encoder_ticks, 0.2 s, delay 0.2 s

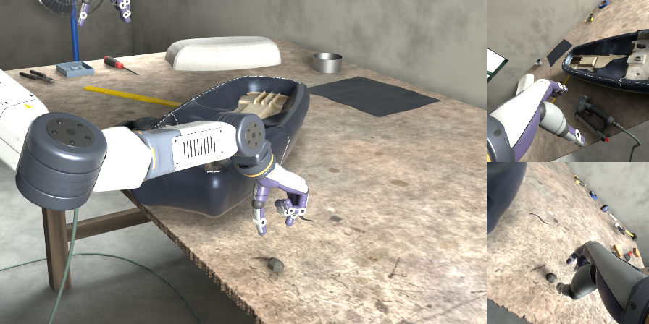R joints 41 59 -50 84 -124 48 -161, 615 -406 98, 0 0 -100, 100 6 0, 29, tips 15 16 124, 15 77 125, 6 44 74, -10 40 66, -21 39 60. L joints 57 50 -33 108 52 -94 35, 584 294 342, 0 0 -100, -100 0 0, 96, tips 15 12 123, 21 -106 124, 4 -106 125, -13 -107 122, -28 -104 102. Torso joints 843. Base. Camera -43 -1311 677, 50 78 -38, 84 -54 2
2513,2714,1480,3000,637,2593,217,29,15,16,124,15,77,125,6,44,74,-10,40,66,-21,39,60,2694,2616,1671,3272,2642,974,2442,96,15,12,123,21,-106,124,4,-106,125,-13,-107,122,-28,-104,102,843,0,0,2048

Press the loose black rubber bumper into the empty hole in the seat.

2490,2683,1467,2946,620,2538,205,30,15,16,124,14,77,125,6,44,75,-10,40,67,-21,39,59,2694,2616,1671,3271,2642,973,2442,96,15,12,123,21,-106,124,4,-106,125,-13,-107,122,-28,-104,102,843,0,0,2048
